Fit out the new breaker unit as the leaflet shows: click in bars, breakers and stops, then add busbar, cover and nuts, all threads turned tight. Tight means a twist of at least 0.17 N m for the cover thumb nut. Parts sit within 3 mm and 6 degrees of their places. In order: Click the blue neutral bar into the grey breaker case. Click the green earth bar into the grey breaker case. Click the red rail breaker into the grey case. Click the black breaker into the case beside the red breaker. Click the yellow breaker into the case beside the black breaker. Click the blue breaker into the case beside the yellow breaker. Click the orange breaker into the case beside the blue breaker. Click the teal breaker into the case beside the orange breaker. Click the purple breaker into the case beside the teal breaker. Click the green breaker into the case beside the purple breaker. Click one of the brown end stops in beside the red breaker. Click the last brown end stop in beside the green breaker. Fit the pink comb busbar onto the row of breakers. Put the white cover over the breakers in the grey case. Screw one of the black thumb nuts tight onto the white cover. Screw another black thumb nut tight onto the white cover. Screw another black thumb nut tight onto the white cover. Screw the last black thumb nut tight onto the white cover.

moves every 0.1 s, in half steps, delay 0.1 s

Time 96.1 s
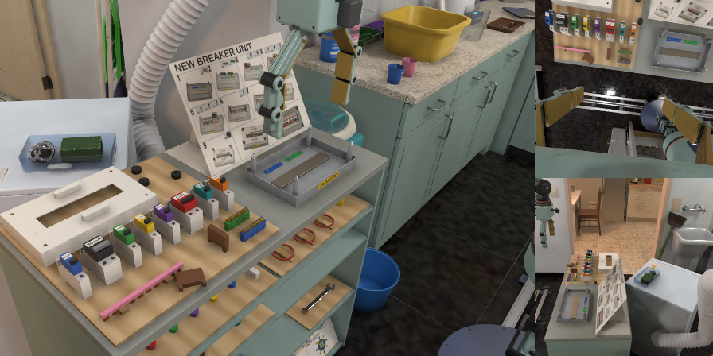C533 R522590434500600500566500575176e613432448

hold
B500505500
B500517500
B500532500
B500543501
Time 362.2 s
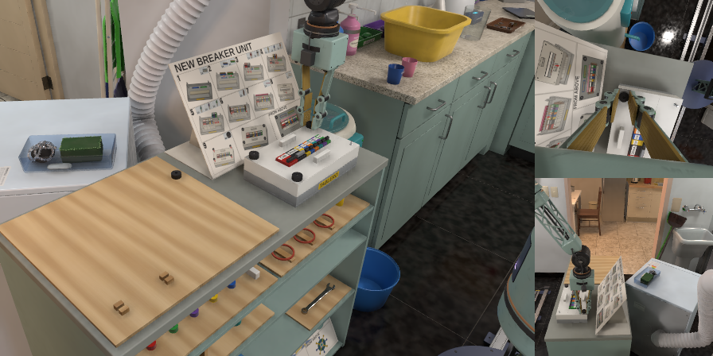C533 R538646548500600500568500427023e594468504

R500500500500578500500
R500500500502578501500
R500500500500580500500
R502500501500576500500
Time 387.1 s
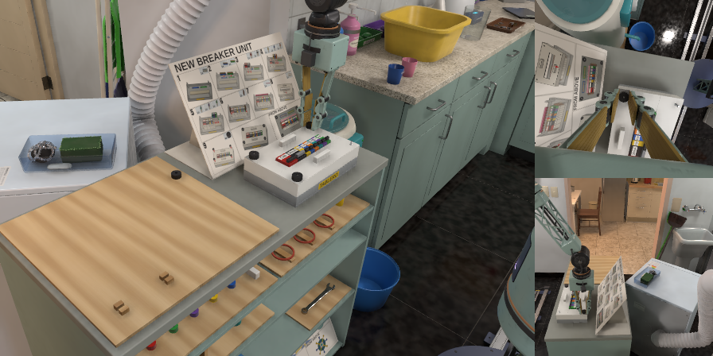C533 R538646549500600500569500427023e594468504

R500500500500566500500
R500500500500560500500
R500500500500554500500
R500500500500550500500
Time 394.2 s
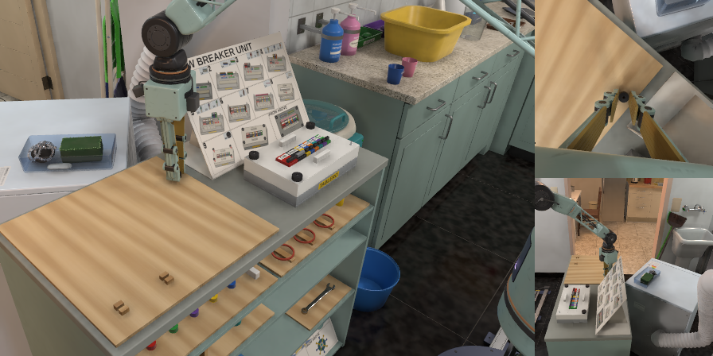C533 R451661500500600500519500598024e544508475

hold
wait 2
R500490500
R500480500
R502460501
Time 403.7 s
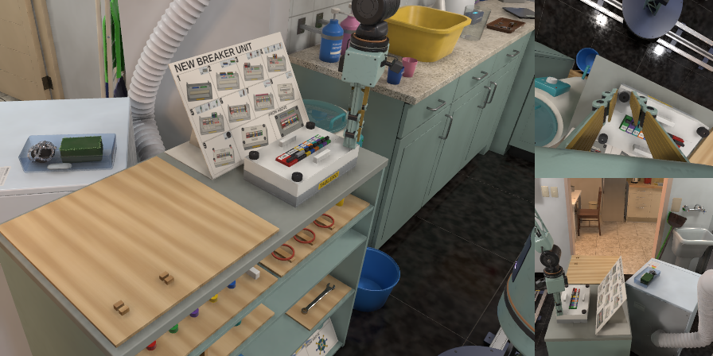C533 R564646527500600500460500408033e606456494

hold
R498500499500466500500
R500500500500432500500
R500500500500420500500
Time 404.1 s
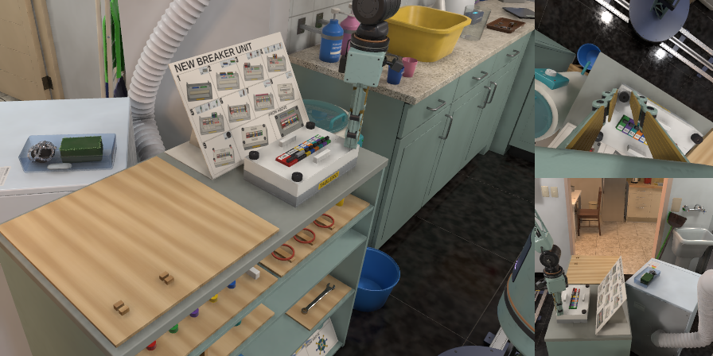C533 R563646526500600500477500403033e606456494

R500500500500420500500
R500500500500422500500
R500500500500422500500
R501500498500420500500
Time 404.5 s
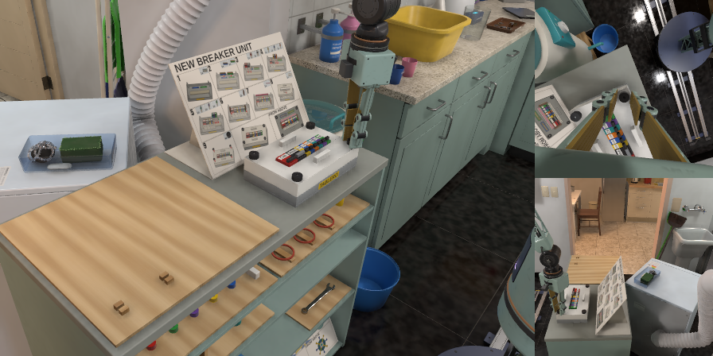C533 R563646526500600500545500410033e606456494

R500500500500420500500
R500500500500422500500
R500500500500422500500
R500500500500422500500
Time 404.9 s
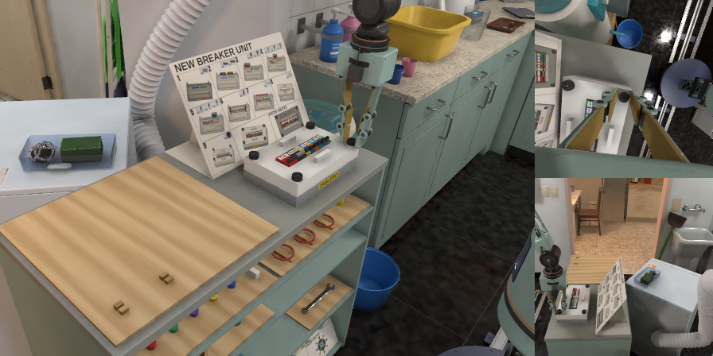C533 R563646526500600500588500453033e606456494

R500500500500422500500
R500500500500420500500
R500500500500420500500
R500500500500422500500
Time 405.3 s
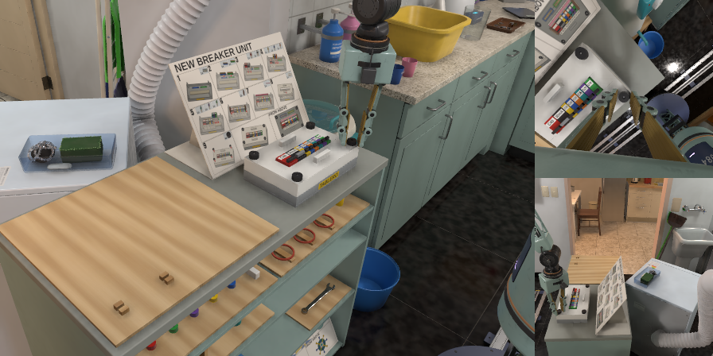C533 R563646526500600500600500505033e606456494

R500500500500422500500
R500500500500420500500
R500500500500422500500
R500500500500422500500
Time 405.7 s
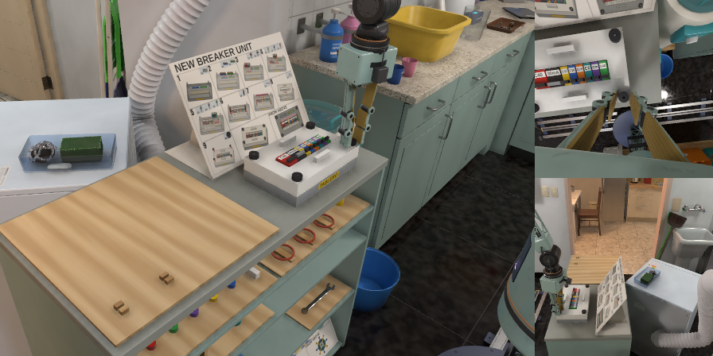C533 R563646526500600500574500567033e606456494

R500500500500420500500
R500500500502420501500
R500500500502422501500
R500500500500422500500
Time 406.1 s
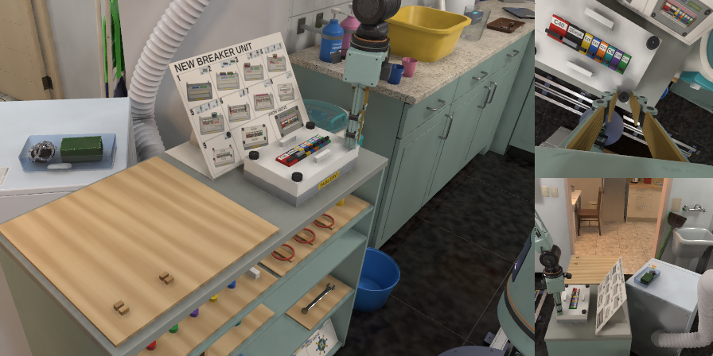C533 R563646526500600500522500598033e606456494

R500500500500422500500
R500500500500422500500
R500500500500420500500
R500500500500420500500
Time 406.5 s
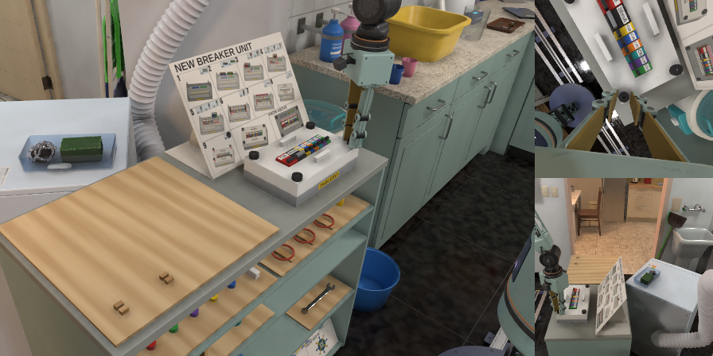C533 R563646526500600500462500592033e606456494

R500500500500422500500
R500500500500422500500
R500500500500420500500
R500500500502420501500
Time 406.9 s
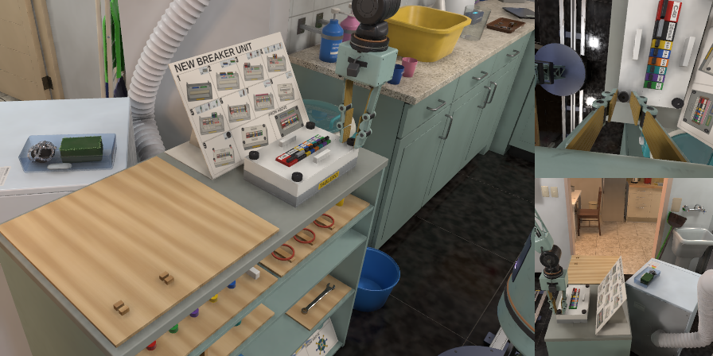C533 R563646526500600499416500554033e606456494

R500500500502422501500
R500500500500422500500
R500500500500422500500
R500500500500422500500
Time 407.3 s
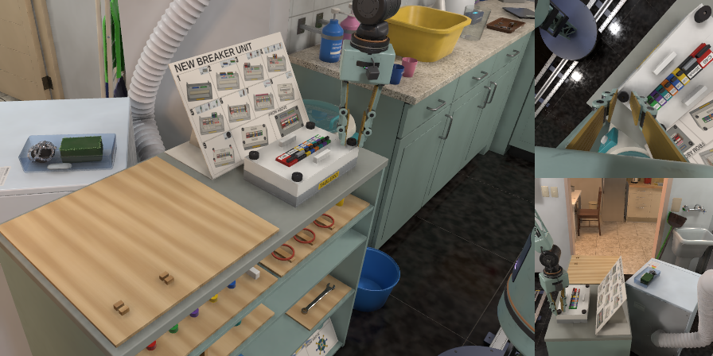C533 R563646526500600500400500496033e606456494

R500500500500424500500
R500500500500432500500
R500500500500444500500
R500500500500460500500
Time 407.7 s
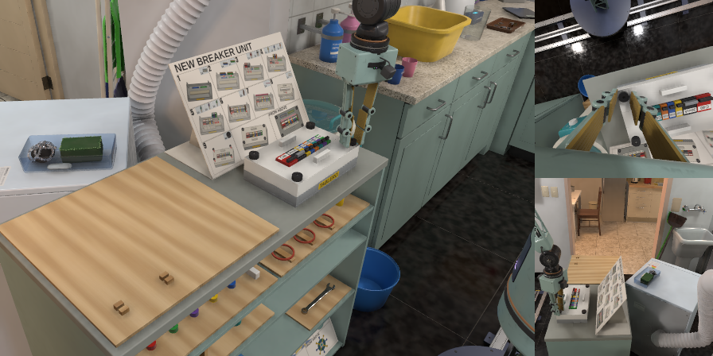C533 R563646526500600500416500446033e606456494

R500500500500476500480
hold
hold
hold
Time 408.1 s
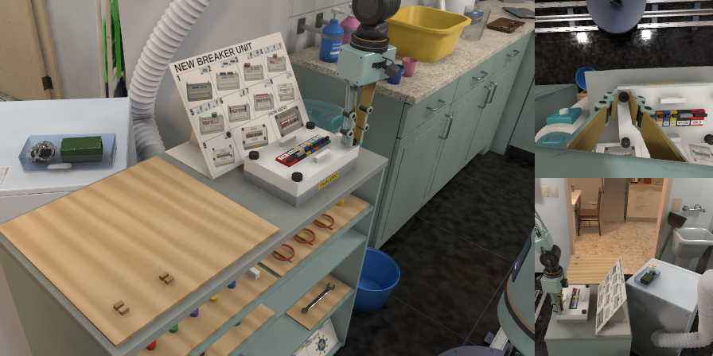C533 R563646526500600500422500437024e606456494

hold
hold
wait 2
R500500500500534500500
R500500500500568500500
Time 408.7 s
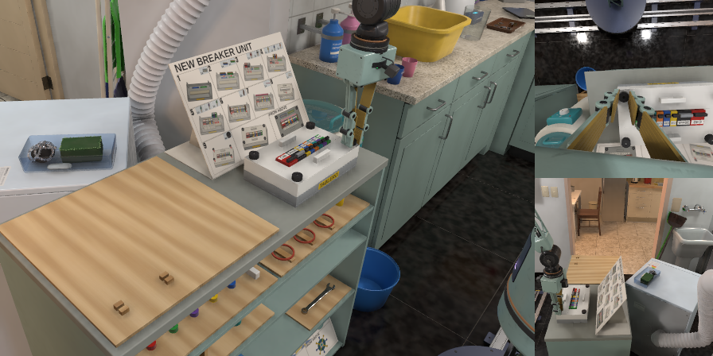C533 R563646526500600500422500438023e606456494

R500500500500580500500
R500500500500578500500
R500500500500578500500
R500500500500580500500
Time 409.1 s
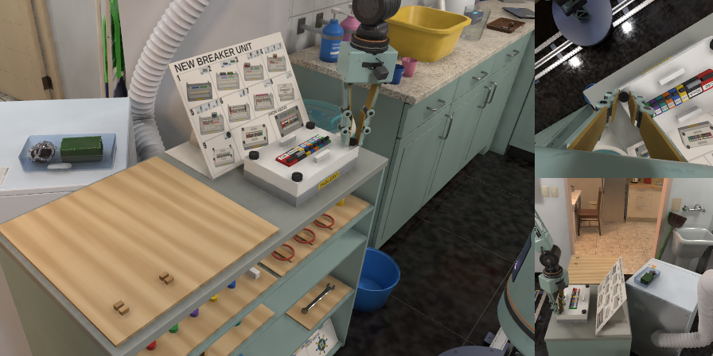C533 R563646526500600500400500496023e606456494

R500500500500580500500
R500500500500578500500
R500500500500578500500
R500500500500580500500
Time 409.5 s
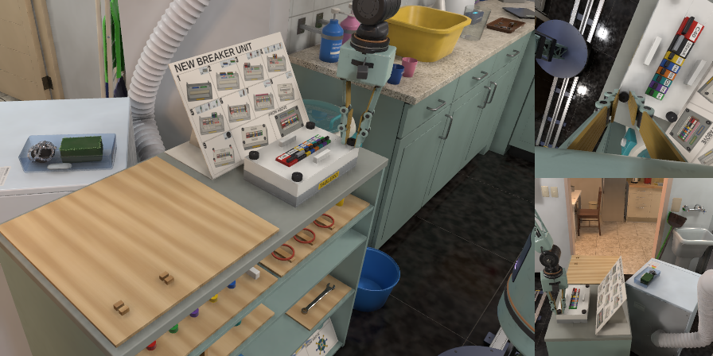C533 R564646526500600500416500555023e606456494

R500500500500580500500
R500500500500578500500
R500500500500578500500
R500500500500580500500
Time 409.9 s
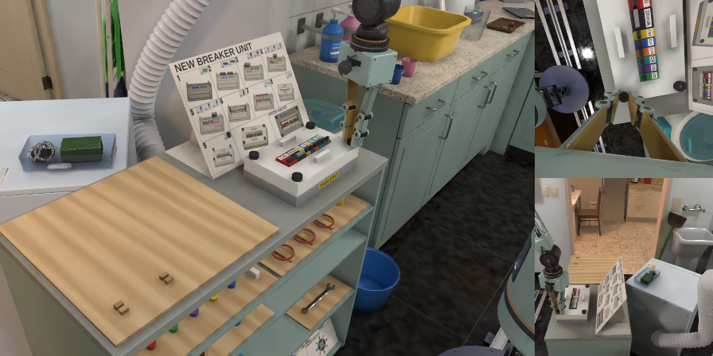C533 R564646526500600500463500593023e606456494

R500500500500580500500
R500500500500578500500
R500500500500578500500
R500500500500580500500
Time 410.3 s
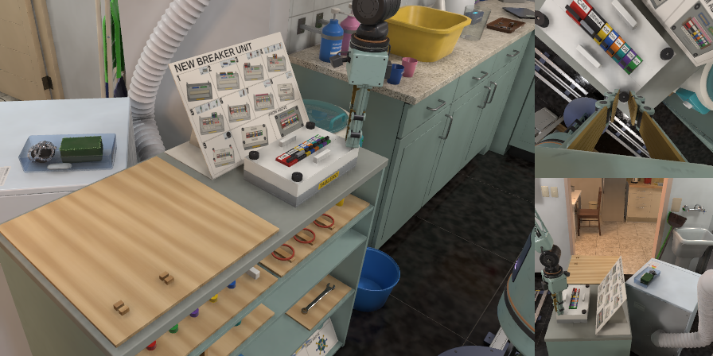C533 R564646526500600500516500599023e606456494

R500500500500580500500
R499500502500578500500
R499500502500578500500
R499500502500578500500
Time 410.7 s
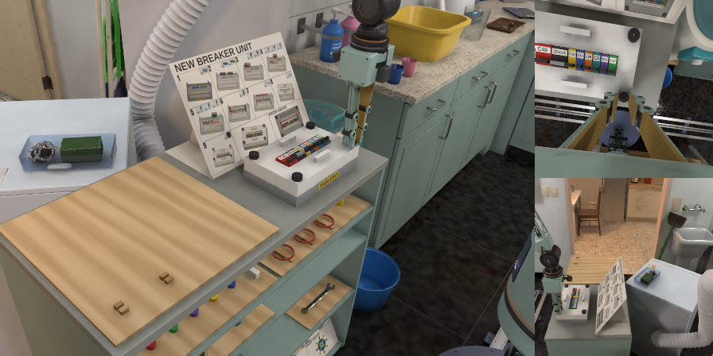C533 R564646526500600500575500566023e606456494

R500500500500580500500
R500500500500580500500
R499500502500578500500
R499500502500578500500
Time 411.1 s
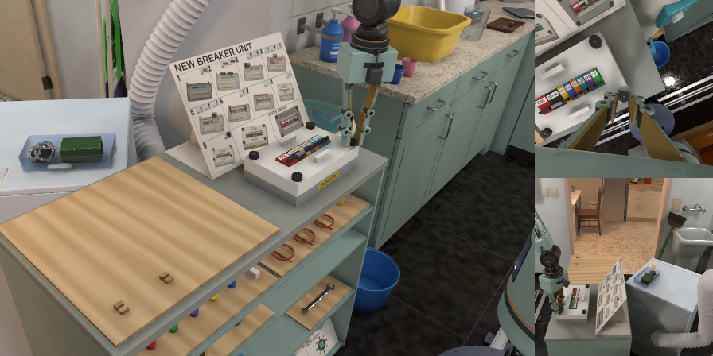C533 R563646526500600500599500511023e606456494

R499500502500580500500
R500500500500580500500
R500500500500578500500
R500500500500578500500
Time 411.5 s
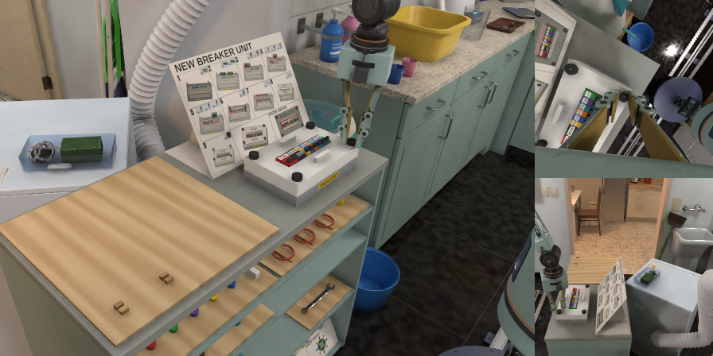C533 R563646526500600500587500452023e606456494

R502500501500580500500
R502500501500580500500
R500500500500578500500
R500500500500578500500
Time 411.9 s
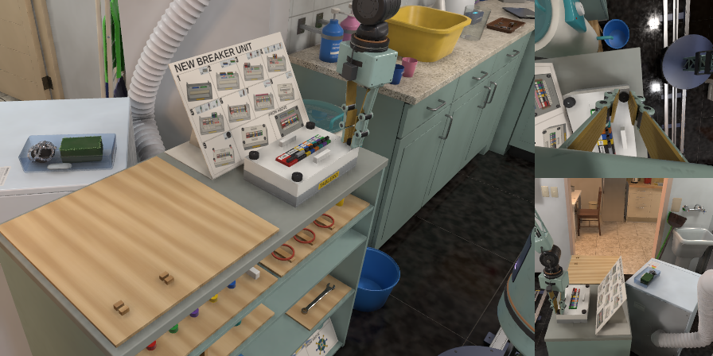C533 R563646526500600500544500410023e606456494

R502500501500578500500
R502500501500576500500
R500500500500568500500
R500500500500556500500
